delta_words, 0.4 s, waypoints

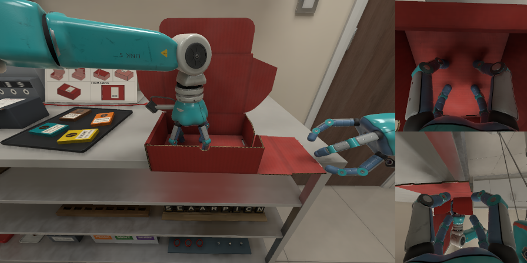R 266 207 253, -80 58 15, -53 -57 -62, 55, tips 0 -34 123, 33 0 123, 0 34 124, -34 0 123. L -17 240 325, 0 100 0, -70 0 72, 60, tips 0 37 123, 37 0 123, 0 -37 123, -37 0 123. Base. Head 0 32. Camera 1055, 0 52 85, 100 0 0

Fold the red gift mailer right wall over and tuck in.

R right 60 down 43 near 25 tipaway 1 cw 8 tipleft 4 open 2t500500500i501500500m500501500r499500500 L left 1 down 12 near 1 tipleft 1 open 6i498500501m500495501r500500501
